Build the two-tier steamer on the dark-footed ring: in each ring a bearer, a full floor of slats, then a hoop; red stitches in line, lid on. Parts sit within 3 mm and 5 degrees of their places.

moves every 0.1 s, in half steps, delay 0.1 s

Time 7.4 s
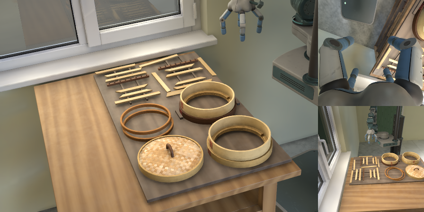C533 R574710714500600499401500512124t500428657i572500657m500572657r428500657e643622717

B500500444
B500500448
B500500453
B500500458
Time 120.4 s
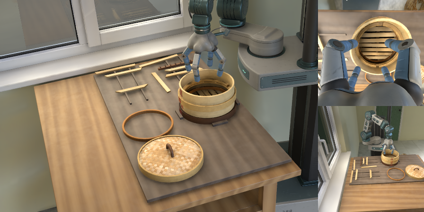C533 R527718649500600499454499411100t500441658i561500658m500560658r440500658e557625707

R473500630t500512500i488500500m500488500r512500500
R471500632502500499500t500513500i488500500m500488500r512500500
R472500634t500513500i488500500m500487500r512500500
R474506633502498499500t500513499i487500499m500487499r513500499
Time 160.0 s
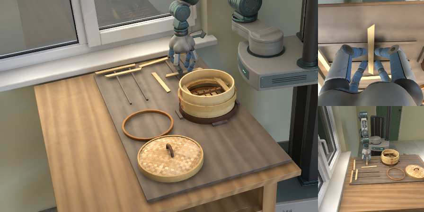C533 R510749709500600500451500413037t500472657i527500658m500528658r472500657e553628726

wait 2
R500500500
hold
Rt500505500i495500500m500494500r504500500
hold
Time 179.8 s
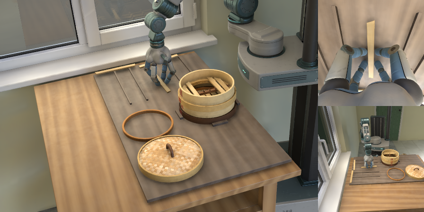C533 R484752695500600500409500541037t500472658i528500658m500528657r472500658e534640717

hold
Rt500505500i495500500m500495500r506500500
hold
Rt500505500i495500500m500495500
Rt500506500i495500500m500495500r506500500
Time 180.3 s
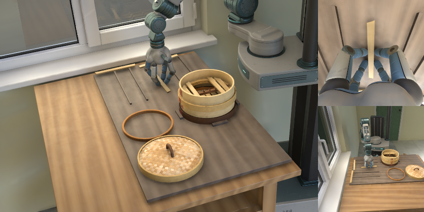C533 R484753695500600500409500541030t500476658i525500658m500525658r476500658e534640717

R500502500t500501500i497500500m500499500r501500500
Rt500503498i495500497m500495497r506500497
Rt500505497i492500496m500491496r509500496
Rm500492496
Ri495500498m500494498r507500497
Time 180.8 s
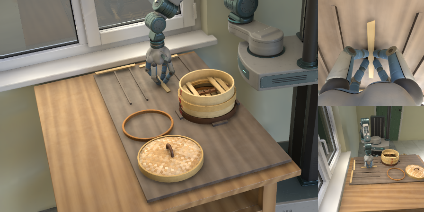C533 R484752695500600500409500541020t500480656i520500656m500520656r480500657e534639717

Rt500503499i495500498m500495498r506500497
Rm500494498r506500497
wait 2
R500498500
R500488500
R500464500
R503436497
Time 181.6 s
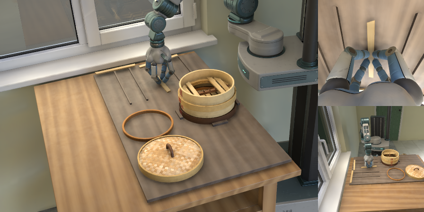C533 R484751695500600500409500541018t500482656i518500656m500518656r482500656e535639717

R514410484501500498500
R529394468
R548392441502502493500
R569398419504502491500
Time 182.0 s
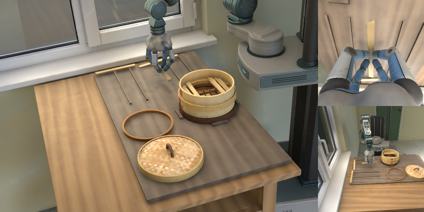C533 R487734692501600500409501541018t500482656i518500656m500518656r482500656e543632719

R581422402505502488500
R589446393505502488500
R591472393505504488500
R593490392503504487500e499508457
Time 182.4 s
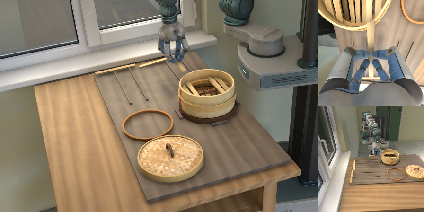C533 R504717673507600503410505543018t500482656i518500656m500518656r482500656e551626714

R591500393503504487500
R589502398503504487500
R579510408503502489500
R563516425502502491500
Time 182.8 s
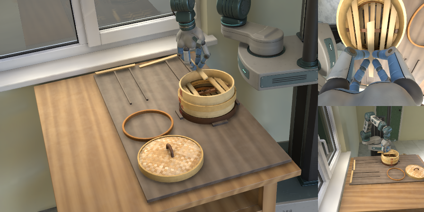C533 R523715651515599505412511546018t500482656i518500656m500518656r482500656e549628704

R541518454500502494500
R522518475
R508512492
hold
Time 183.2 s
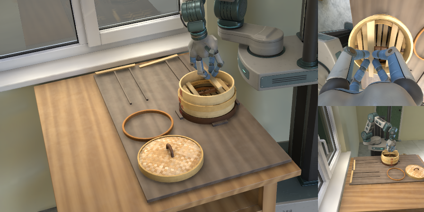C533 R532719640519598507413514547018t500482656i518500656m500518656r482500656e547629696

R500500500
hold
hold
R499500502
hold
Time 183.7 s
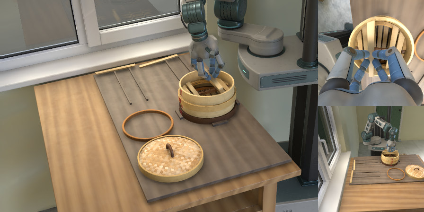C533 R532719639520598506413514547018t500482656i518500656m500518656r482500656e547629696

R499504504
R499510504
R501518502
R502528501
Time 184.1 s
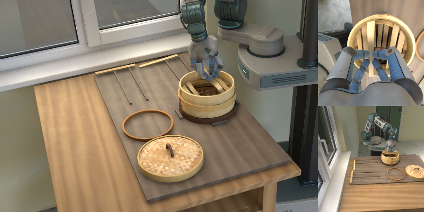C533 R532721640520598506413514547018t500482656i518500656m500518656r482500656e547629696

R507534502
R507536504
R507534502
R504530501
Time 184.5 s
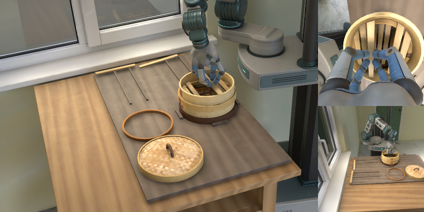C533 R533728641520598506413515547018t500482656i518500656m500518656r482500656e547631694

R502518501
R501508502
hold
R500502500
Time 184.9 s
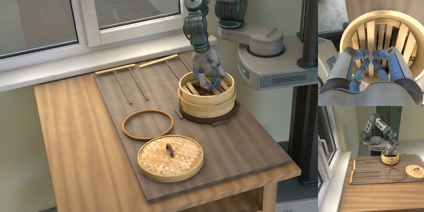C533 R534731641520598506413514547018t500482656i518500656m500518656r482500656e547631693

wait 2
Ri495500498
Rt500500499i498500499m500498499r502500499
Rt500494500i505500500m500505500r495500500
Rt500491501i509500501m500509501r491500501
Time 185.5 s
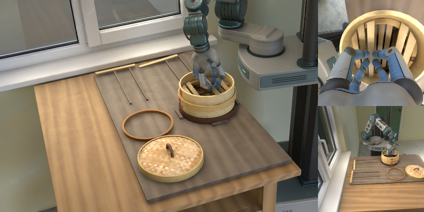C533 R534731641520598506413514547018t500481656i518500656m500519656r482500656e547631693

Rt500492502i509500502m500509502r490500502
Rm500506501
Ri503500501
Rr499500500
hold
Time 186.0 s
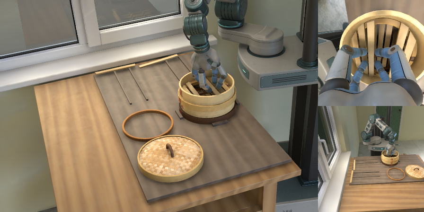C533 R534731641520598506413514547036t500473658i527500657m500528657r472500658e547631693

hold
R498490501
R494478502
R480456511500494500500
R464440526498484501500
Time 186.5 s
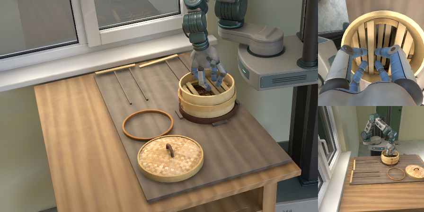C533 R533728641519598506413514547036t500473658i528500657m500528657r472500658e547631694

R439440551496474501500
R420452571496464501500
R409474584495458503500
R404490590495454503500e494508541
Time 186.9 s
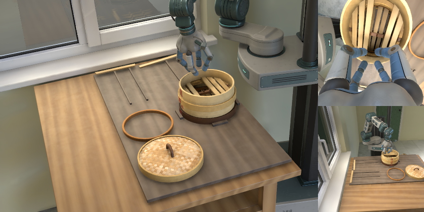C533 R519717653517598507405515527037t500472658i528500657m500528657r472500658e547628702

R401498595495452503500
R399502595495452503500
R399502595495452505500
R401502595495452505500
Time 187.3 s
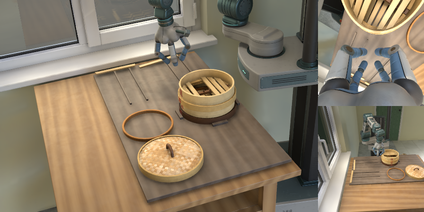C533 R498716673513599507401513492037t500472658i528500657m500528657r472500658e545630710

R399500595495452505500
R399502595495452505500
R399504595495452505500
R399510595495452505500
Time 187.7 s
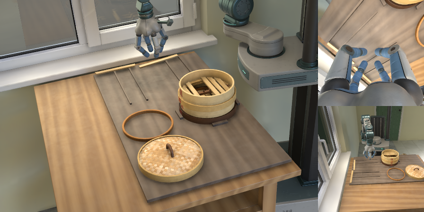C533 R477716693508600506410509458037t500472658i528500657m500528657r472500658e538632715

R399526595495452505500
R399544595495454505500e434550532
R399564593495454505500e426564534
R403578592495454505500e424572535
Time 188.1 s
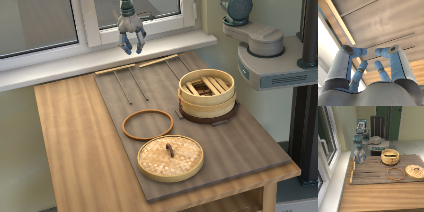C533 R456722714504600503429505430037t500472658i528500657m500528657r472500658e525640721

R415580579495460505500e434572532
R432568562495468505500
R457546541497480505500
R476526519499490504500
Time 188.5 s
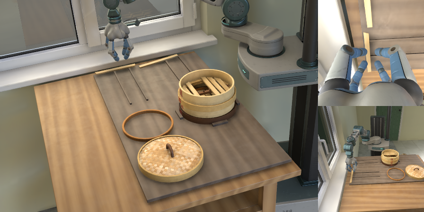C533 R440737729501600500450500413037t500472658i528500657m500528657r472500658e511655728

R491512505
R498504501501498502500
hold
R499500498
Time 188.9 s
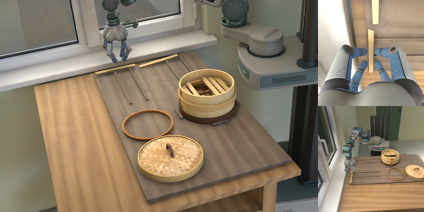C533 R438739731500600500453500412037t500472658i528500657m500528657r472500658e509658730

hold
hold
hold
R493504498
R486510495
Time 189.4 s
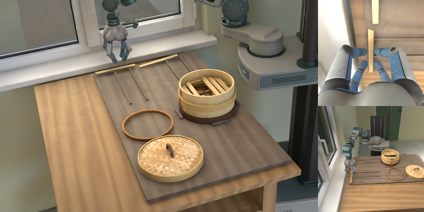C533 R438739731500600500453500412037t500472658i528500657m500528657r472500658e509658729

R478524494
R475536492
R482544494
R493542496
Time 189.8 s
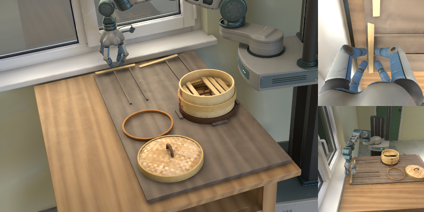C533 R434745729500600500453500412037t500472658i528500657m500528657r472500658e504663728

R498528501
R500516500
hold
hold
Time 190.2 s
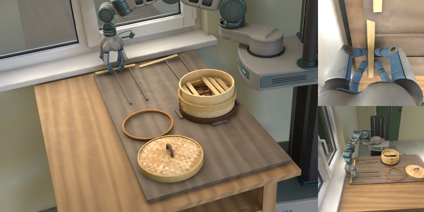C533 R433751729500600500453500412037t500472658i528500657m500528657r472500658e503666727

R500500500
hold
Rt500505500i495500500m500495500r505500500
hold
Rt500505500i495500500r505500500
Rt500503500i498500500m500495500r505500500
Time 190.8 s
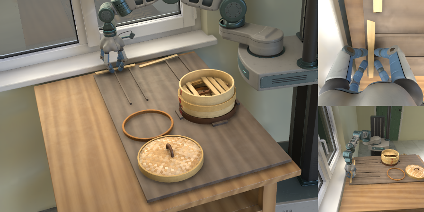C533 R433751729500600500453500412030t500476658i525500658m500525657r475500658e503666727

Rt500502499i498500499m500498499r502500499
Rt500505498i493500497m500494497r506500497
Rt500506497i489500496m500491496r509500496
Rt500504498i492500497m500493497r507500497
Rt500504499
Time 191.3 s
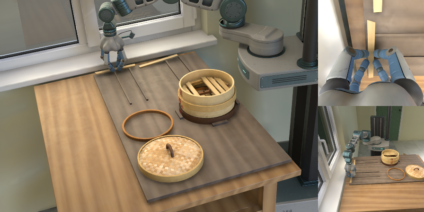C533 R433750729500600500453500412019t500481656i519500656m500519655r481500656e503666727

Rt500503499i495500498m500496498r505500498
Rm500495498
hold
R500498500
R501486498
R505460495500502500500
R515430486500506500500
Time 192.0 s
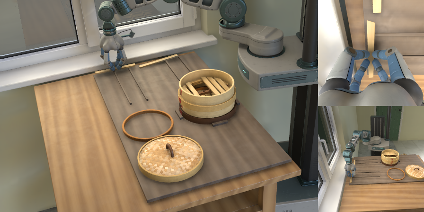C533 R433748729500600500453500412018t500482656i518500656m500518655r482500656e503665727

R536406465498518501500e545436496
R559392443496528501500e567418495
R583394424494538502500e584408490
R595406408494546502500e595408483
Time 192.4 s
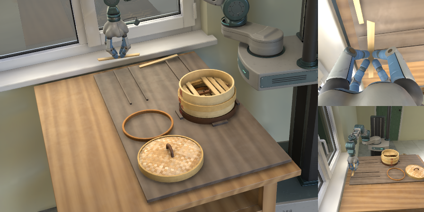C533 R442728720498600498440497420018t500482656i518500656m500518655r482500656e512652726

R604432400492548502500e597420482
R606458399492550502500e593438483
R606482401492550500500
R606494399492550500500
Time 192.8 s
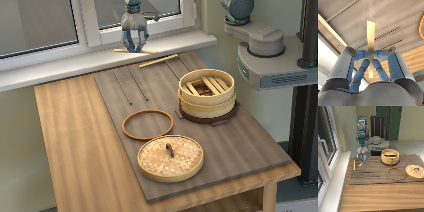C533 R464716699494600495416492446018t500482656i518500656m500518655r482500656e533635722

R606500399492548502500
R606500399492548502500
R604500400492550502500
R604502400492550502500
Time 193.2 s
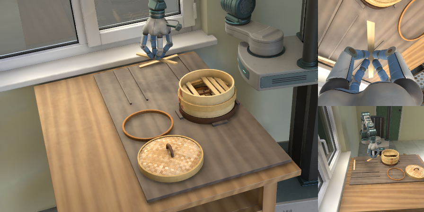C533 R486715678489599493403488480018t500482656i518500656m500518655r482500656e549627719

R604502400492548502500
R604500400492548502500
R602500400492548502500
R600500403492548502500e517504462
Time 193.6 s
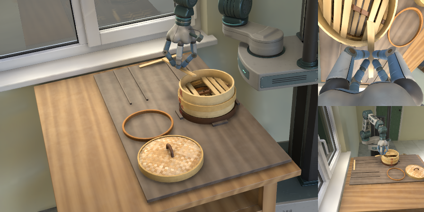C533 R507716656484598493402485516018t500482656i518500656m500518655r482500656e558624715

R587506415494542500500e513508457
R573514433494534500500
R544518457496522501500
R523516477498512501500
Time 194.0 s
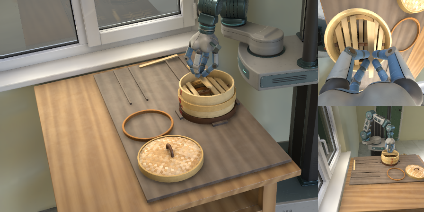C533 R524717639481598494411485543018t500482656i518500656m500518655r482500656e560625706

R508510492
hold
hold
hold
hold
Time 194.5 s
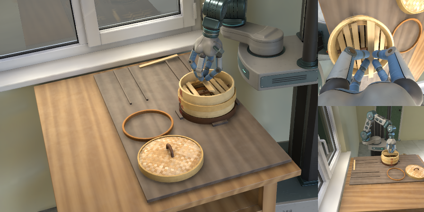C533 R526719638480598494412485546018t500482656i518500656m500518655r482500656e561626703

R500502500
R500506500
R500516500500502500500
R500526500
R496536499
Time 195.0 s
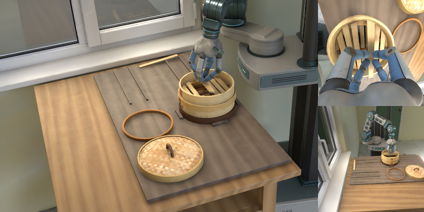C533 R526721638480598494413485547018t500482656i518500656m500518655r482500656e560626703

R491538498
R491536498
R496530499
R499520498
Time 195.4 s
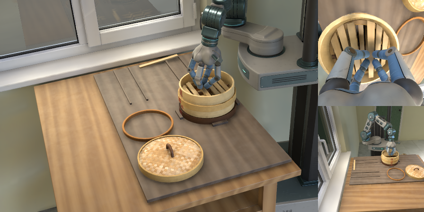C533 R525728637480598494413485547018t500482656i518500656m500518655r482500656e559628699

R500510500
R500504500
hold
hold
